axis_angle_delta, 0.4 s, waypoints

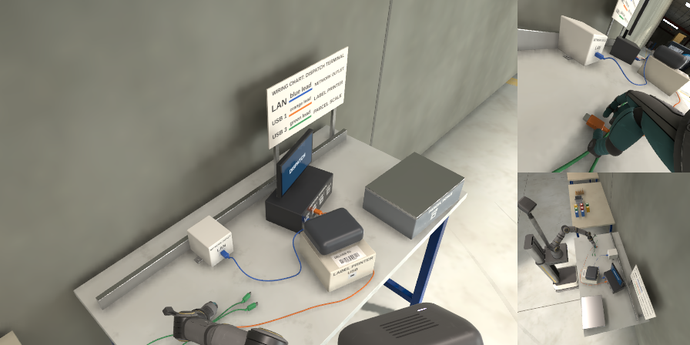R 583 63 12, 33 2 -94, 7 -100 0, 14, tips 14 20 91, 15 58 92, 5 36 62. Base. Camera -115 450 1219, 56 -52 -64, -70 -71 -4

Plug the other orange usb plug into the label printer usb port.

position: 0.8 -0.1 -1.4; rotation: 0.23 -0.20 0.95 0.4; gripper: 0.6; thumb: 0.0 0.5 0.0; index: 0.0 -0.8 0.0; middle: 0.0 0.0 0.1
base: 0.0 0.0 0.0
